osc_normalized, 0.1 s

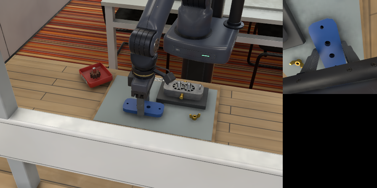R 606 -14 874, 0 0 -100, 99 13 0, 56. Camera 1337 273 1544, -73 -29 -62, -37 93 0

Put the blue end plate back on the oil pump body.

[-0.001, 0.001, 0.086, 0.000, 0.000, 0.000, 0.23]
